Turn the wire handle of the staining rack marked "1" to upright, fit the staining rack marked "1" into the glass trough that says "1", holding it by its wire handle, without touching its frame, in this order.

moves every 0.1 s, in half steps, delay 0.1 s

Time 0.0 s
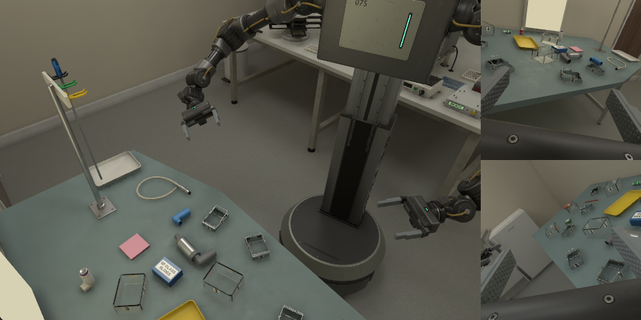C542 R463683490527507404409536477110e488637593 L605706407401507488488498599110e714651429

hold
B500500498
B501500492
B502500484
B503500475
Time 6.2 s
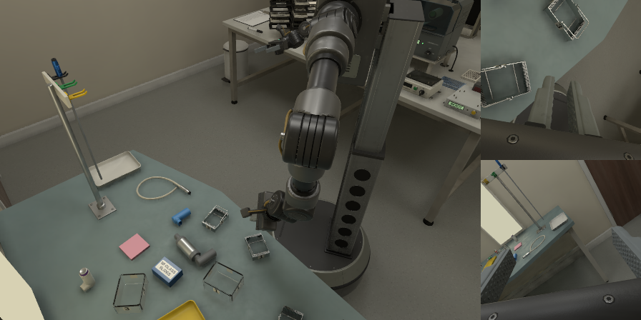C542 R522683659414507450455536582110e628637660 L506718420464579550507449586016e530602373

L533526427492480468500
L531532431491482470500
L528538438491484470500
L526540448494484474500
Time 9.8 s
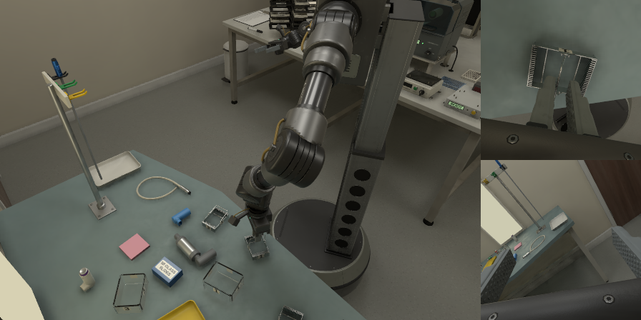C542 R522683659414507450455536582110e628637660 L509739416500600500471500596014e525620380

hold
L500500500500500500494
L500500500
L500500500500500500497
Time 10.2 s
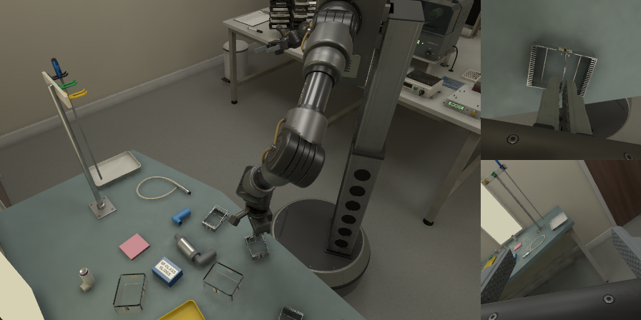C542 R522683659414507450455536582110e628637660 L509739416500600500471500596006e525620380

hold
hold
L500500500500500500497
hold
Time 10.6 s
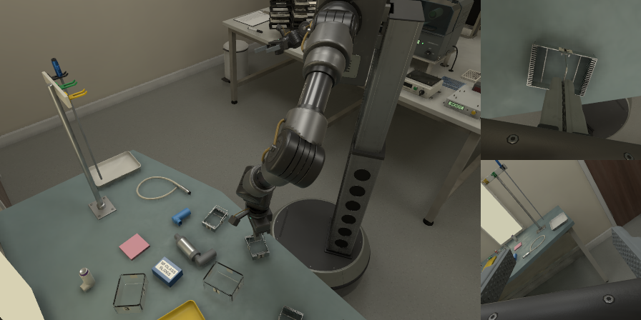C542 R522683659414507450455536582110e628637660 L509739416500600500471500596001e525620380

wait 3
L500478500
L500454500500498500500
L496432494500492500500
L494422489500486500500
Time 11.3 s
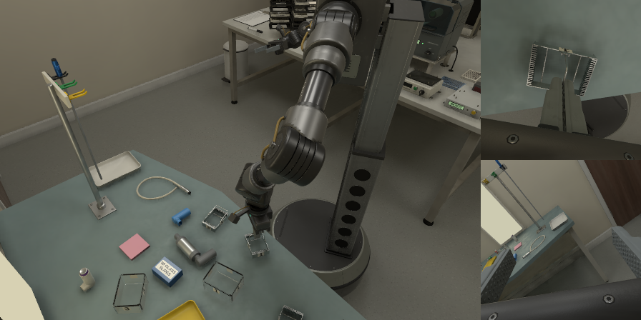C542 R522683659414507450455536582110e628637660 L509733416500600500470500595001e525613377

L485426474500478500500
L476442459500468500500
L467464445501464498500
L462482436501464498500
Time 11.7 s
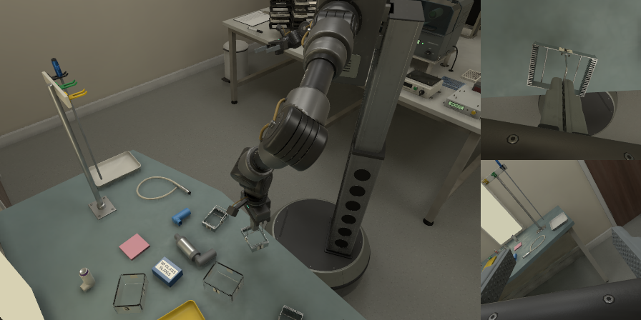C542 R522683659414507450455536582110e628637660 L505720410500600500453500588001e523599375

L458494430500464500500
L458498430500464500500
L459500433500464500500
L459500433499464502500
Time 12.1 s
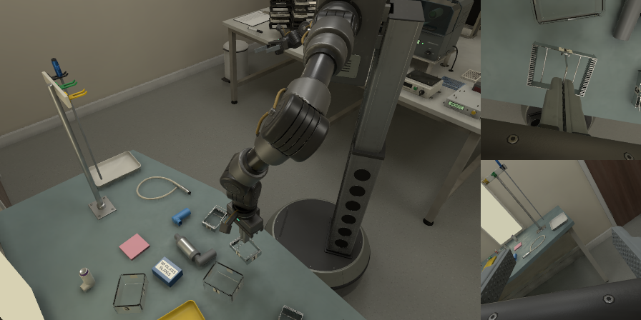C542 R522683659414507450455536582110e628637660 L498718397500600500434500575001e523596374

L462500436499466502500
L465500440500468500500
L472500453500474500500
L481500468498482499500
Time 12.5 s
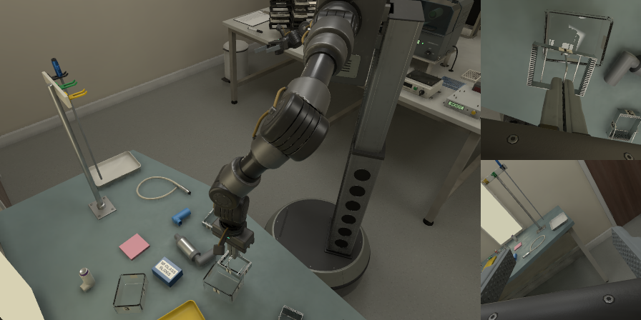C542 R522683659414507450455536582110e628637660 L490718384500600501418499557001e522596374

L490500483
hold
L500500500499500502500
hold
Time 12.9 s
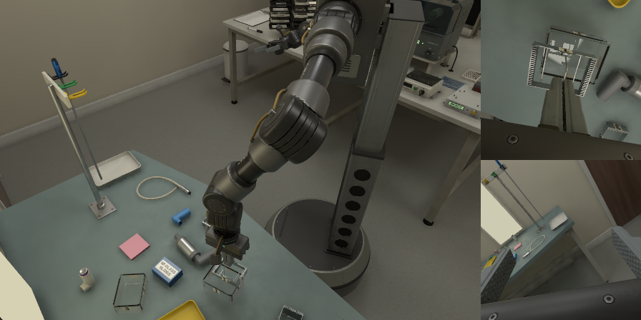C542 R522683659414507450455536582110e628637660 L487719379500600500413500550001e522598375

hold
hold
L484508502
L471520503
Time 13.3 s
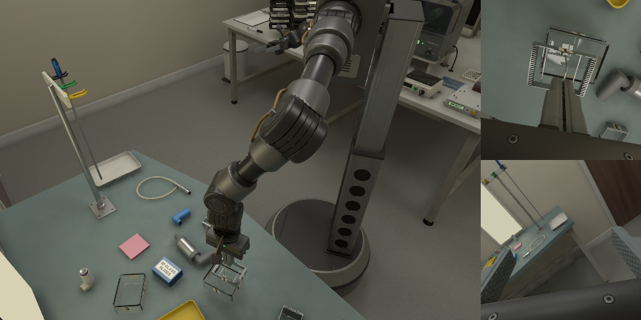C542 R522683659414507450455536582110e628637660 L487719379499600500413500550001e522599375

L472534504500502500500
L484544502
L493550501
L498550499
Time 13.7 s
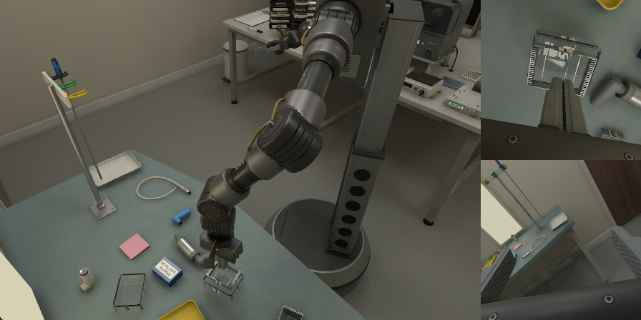C542 R522683659414507450455536582110e628637660 L482726380500600500414500551001e521610378

L500548500
L500546500
L500536500
L500522500
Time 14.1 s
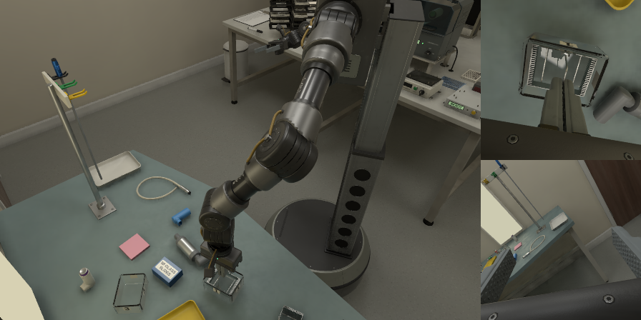C542 R522683659414507450455536582110e628637660 L482736380499600500414500551001e521619381

L500510500
hold
hold
hold
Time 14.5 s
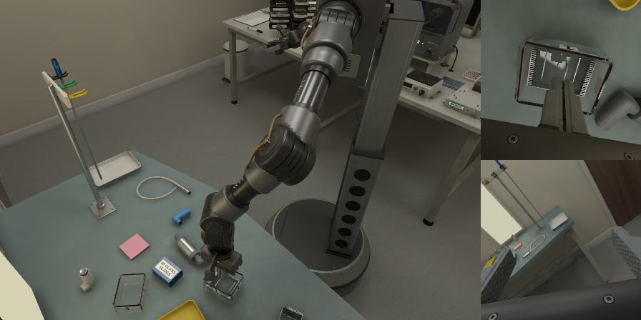C542 R522683659414507450455536582110e628637660 L482738380499600500414500551001e521620381

L500502500500500500521
hold
hold
hold
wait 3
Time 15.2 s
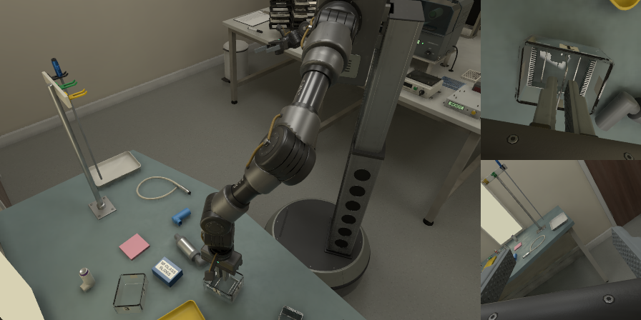C542 R522683659414507450455536582110e628637660 L482738380499600500414500551017e521620381

hold
L500496500
L500476500
L500452500500500500509
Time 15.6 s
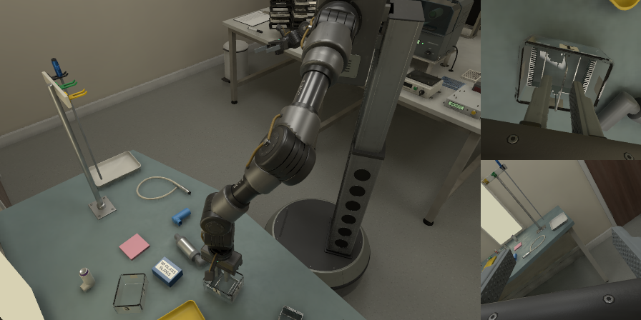C542 R522683659414507450455536582110e628637660 L482737380499600500414500551021e521618381

L501424498
L502404501500500500515
L500394500
L500400500
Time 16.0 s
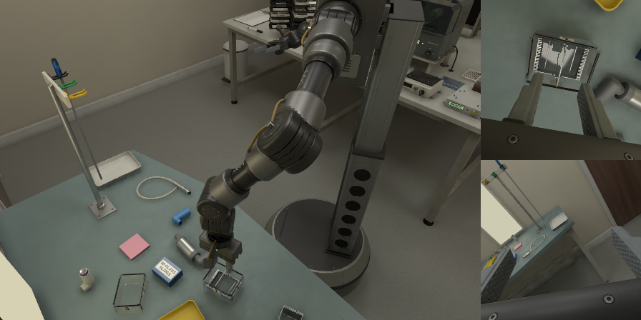C542 R522683659414507450455536582110e628637660 L482719380499600499414499551040e522601376

L500420500
L500444500
L500470500
hold
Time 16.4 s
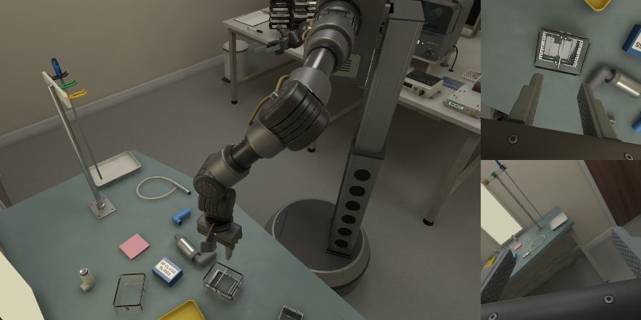C542 R522683659414507450455536582110e628637660 L482706380499600499414500551040e522590374

hold
hold
hold
hold
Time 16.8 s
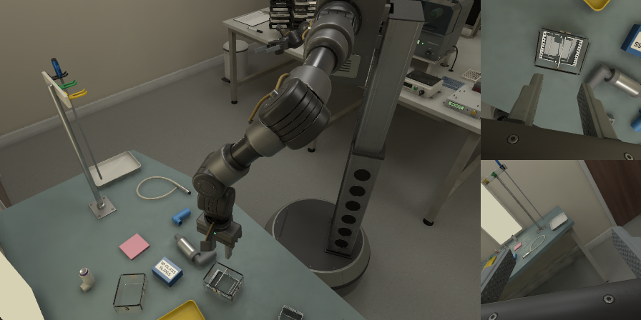C542 R522683659414507450455536582110e628637660 L482706380499600500414500551040e522588374

hold
hold
hold
hold
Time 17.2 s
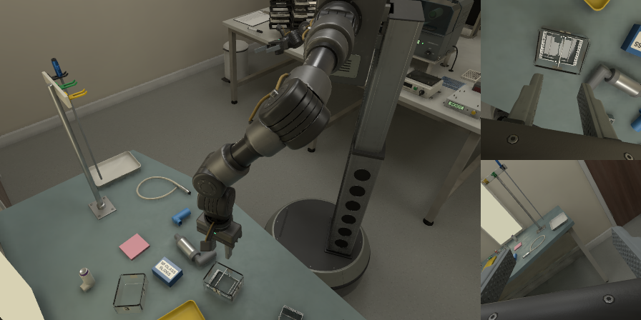C542 R522683659414507450455536582110e628637660 L482706380499600500414499551040e522588374

done
